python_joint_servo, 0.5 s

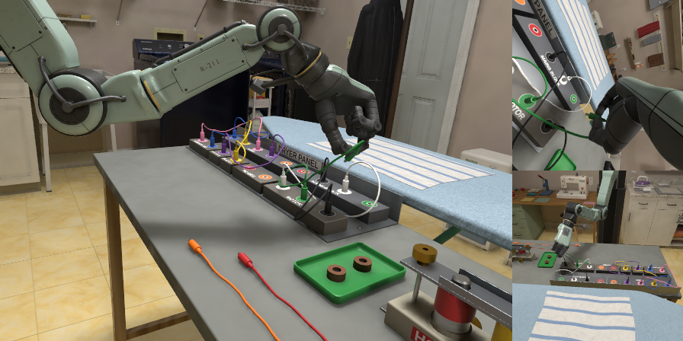R joints 24 24 95 0 -71 -43, 694 -286 147, 10 -49 -87, 99 16 3, 0, tips 22 41 128, 25 66 131, 8 55 75, -14 52 67. Torso joints 684. Base. Camera 183 -773 329, 50 81 -31, 86 -50 6
arm.servo_j([0.419, 0.414, 1.658, 0.007, -1.244, -0.755])
arm.gripper.move(0.000)
arm.move_thumb(0.022, 0.041, 0.128)
arm.move_index(0.025, 0.066, 0.131)
arm.move_middle(0.008, 0.055, 0.075)
arm.move_ring(-0.014, 0.052, 0.067)
torso.move(0.684)
base.move(0.000, 0.000, 0.000)

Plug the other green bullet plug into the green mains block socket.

arm.servo_j([0.526, 0.435, 1.506, 0.513, -1.137, -1.531])
arm.move_thumb(0.024, 0.059, 0.119)
arm.move_index(0.028, 0.049, 0.120)
